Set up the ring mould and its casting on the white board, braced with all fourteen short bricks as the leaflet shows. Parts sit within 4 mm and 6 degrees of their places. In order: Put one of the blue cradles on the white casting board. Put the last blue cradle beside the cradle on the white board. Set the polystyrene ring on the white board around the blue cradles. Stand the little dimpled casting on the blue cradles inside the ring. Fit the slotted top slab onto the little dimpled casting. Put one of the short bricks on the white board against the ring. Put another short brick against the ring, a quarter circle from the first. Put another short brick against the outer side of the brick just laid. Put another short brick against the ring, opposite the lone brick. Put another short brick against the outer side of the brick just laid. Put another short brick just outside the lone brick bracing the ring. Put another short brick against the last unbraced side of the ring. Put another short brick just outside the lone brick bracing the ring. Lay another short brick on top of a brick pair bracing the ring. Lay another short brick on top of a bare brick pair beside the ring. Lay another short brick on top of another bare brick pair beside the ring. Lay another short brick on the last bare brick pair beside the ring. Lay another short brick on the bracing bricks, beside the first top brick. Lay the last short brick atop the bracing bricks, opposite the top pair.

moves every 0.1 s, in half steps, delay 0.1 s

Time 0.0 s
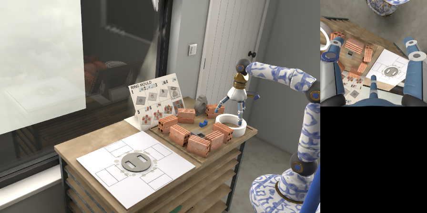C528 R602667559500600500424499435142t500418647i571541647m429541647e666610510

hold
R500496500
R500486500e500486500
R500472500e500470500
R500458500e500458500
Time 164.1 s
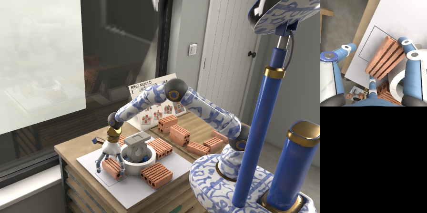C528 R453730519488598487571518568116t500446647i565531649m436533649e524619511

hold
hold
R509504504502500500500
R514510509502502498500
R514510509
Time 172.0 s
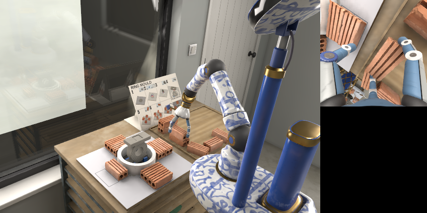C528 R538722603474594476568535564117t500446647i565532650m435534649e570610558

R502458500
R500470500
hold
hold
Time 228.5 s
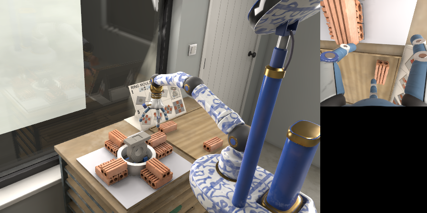C528 R510717614505597478472522593142t500446647i581546641m419547641e551635562

R589518566506452501500
R579522560504460501500
R555526542504476501500
R531526524502490500500
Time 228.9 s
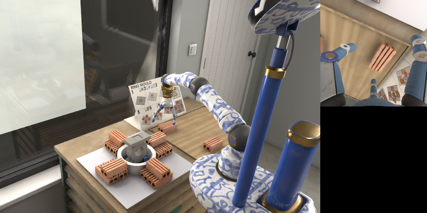C528 R528721628510598485441518578142t500446647i581546641m419547641e558638568

R512516510
hold
R500500500
hold
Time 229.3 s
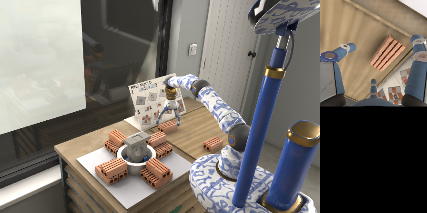C528 R533725631511598486437518576142t500446647i581546641m419547641e560641570

R500500500
hold
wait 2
R500524498
R498546498500500502500
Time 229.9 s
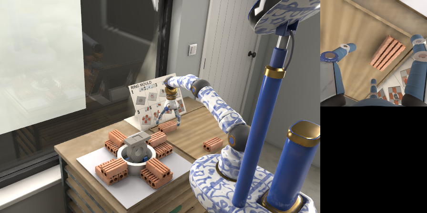C528 R533725631511598486437518576142t500446647i581546641m419547641e560641570

R498552498
R500540498
R500522500
R500508500
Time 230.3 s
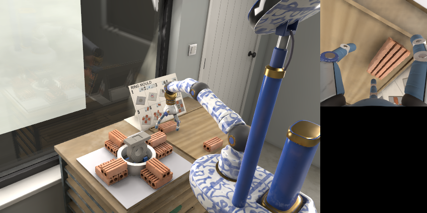C528 R532735631510598486437517576142t500446647i581546641m419547641e560646571

hold
hold
Ri494497504m506497504
Ri489494505m511494505
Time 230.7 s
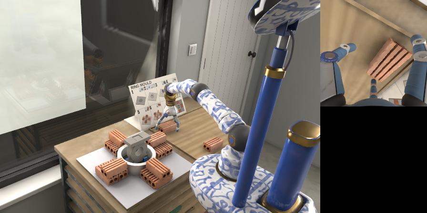C528 R532736631510598486437517576142t500446647i581546641m419547641e560647571

Ri482490508m518490508
Ri481489507m519489507
Ri481489506m519489506
Ri481489504m519489504
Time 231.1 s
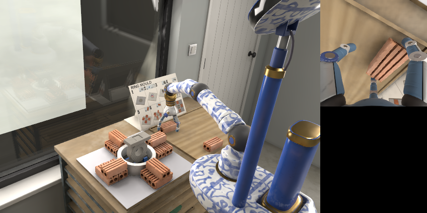C528 R532736631510599486437517576121t500446647i566538648m433538648e560646571

Ri480491504m520491504
Ri480494503m519494503
Ri481497503m519497503
hold
hold
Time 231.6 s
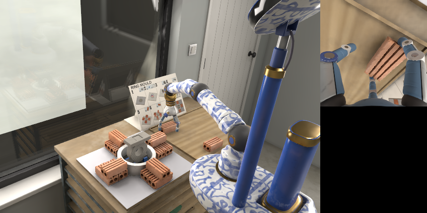C528 R532736631510599486437517576116t500446647i564532649m435533649e560646571

R500486500
R500470500
R500460500
R500460498
R500472500
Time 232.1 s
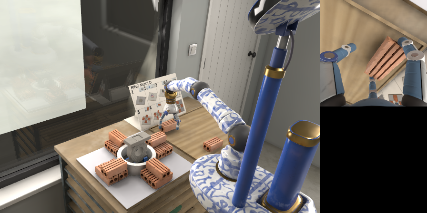C528 R532731631510598486437517576116t500446647i564532649m435533649e560644570

hold
hold
hold
R499466494
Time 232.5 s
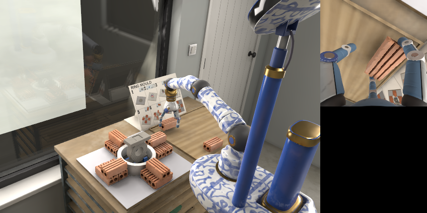C528 R532728631510598486437518576116t500446647i564532649m435533649e560642570

R499436486
R497412466502498500500
R495408444
R494420418500496500500
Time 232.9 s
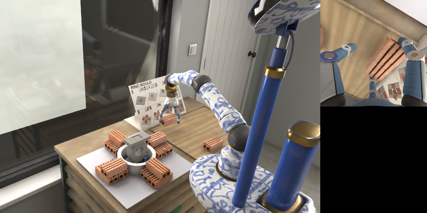C528 R532718627511599487437517576116t500446647i564532649m435533649e561631567

R494442399500496500500
R491466385500496500500
R490482382
R492492379498496498500
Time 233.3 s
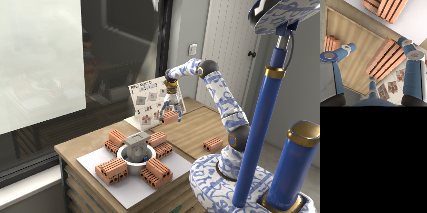C528 R531705608511599488435516574116t500446647i564532649m435533649e562609553

R492496379498494498500
R492504379
R493516383498496500500
R494538399
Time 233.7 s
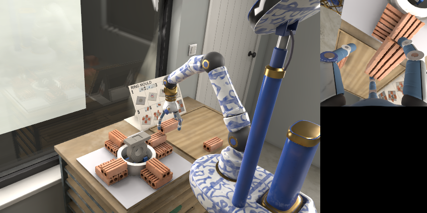C528 R529705583512599488433517572116t500446647i564532649m435533649e563596539

R495556424500498500500
R495556456
R498542482
R501522496
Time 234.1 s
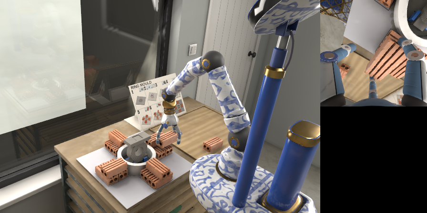C528 R528716566513599488432517571116t500446647i564532649m435533649e560595535

R500506500
hold
hold
hold
